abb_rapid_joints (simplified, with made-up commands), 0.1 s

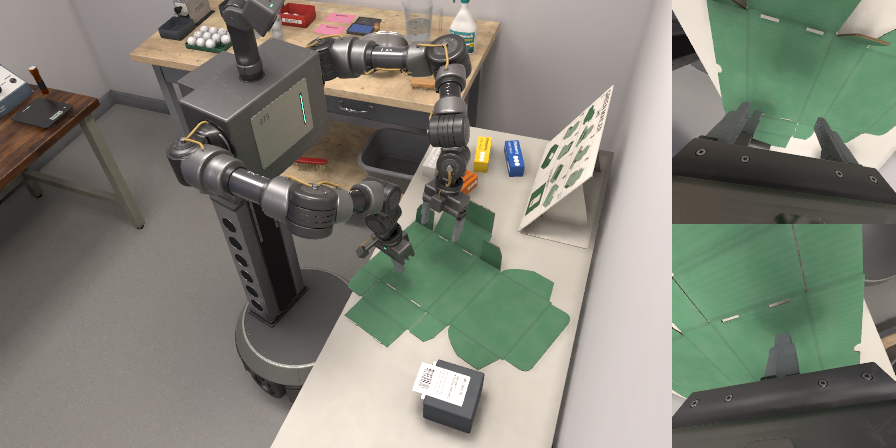R joints 96 3 -119 98 -55 -7 106, 503 -21 52, 14 10 -98, -97 22 -11, 0. L joints 101 15 -108 85 -65 17 66, 569 76 161, -3 -21 -98, 99 -13 0, 90. Torso joints 788. Base. Camera 1085 -848 1292, -48 50 -72, 79 61 -11
T_ROB_R: MoveAbsJ [95.6,3.4,-118.8,97.7,-55.5,-6.6,105.7], v10, fine, tool0;
T_ROB_R: g_MoveTo 0.0;
T_ROB_L: MoveAbsJ [101.2,14.5,-107.7,85.0,-64.7,17.5,65.9], v10, fine, tool0;
T_ROB_L: g_MoveTo 89.9;
Set_torso [788.1];
Set_base [0.0,0.0,0.0];

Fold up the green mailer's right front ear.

T_ROB_R: MoveAbsJ [96.2,6.2,-120.2,107.7,-59.6,-13.0,113.7], v400, fine, tool0;
T_ROB_L: MoveAbsJ [97.6,10.3,-107.2,81.8,-62.6,15.3,67.1], v300, fine, tool0;
T_ROB_L: g_MoveTo 93.0;
